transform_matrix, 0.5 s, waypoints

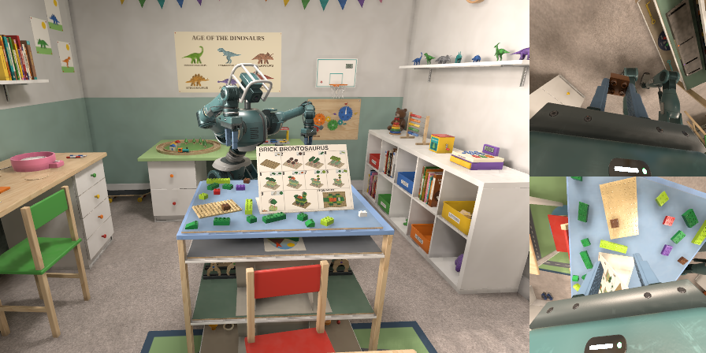R 428 -595 300, 1 -1 -100, -91 41 -1, 54. L 329 251 129, -1 0 -100, -15 -99 1, 30. Base. Camera 1320 -1566 584, -57 77 -31, 80 59 0
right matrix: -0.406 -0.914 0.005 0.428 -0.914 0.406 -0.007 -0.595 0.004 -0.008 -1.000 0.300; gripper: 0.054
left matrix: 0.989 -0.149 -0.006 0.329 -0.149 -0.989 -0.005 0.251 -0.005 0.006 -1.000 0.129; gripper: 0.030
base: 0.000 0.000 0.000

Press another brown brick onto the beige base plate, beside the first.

right matrix: -0.368 -0.930 -0.002 0.469 -0.930 0.368 -0.017 -0.460 0.017 -0.004 -1.000 0.352
left matrix: 0.989 -0.149 -0.006 0.330 -0.149 -0.989 -0.006 0.252 -0.005 0.007 -1.000 0.129; gripper: 0.000
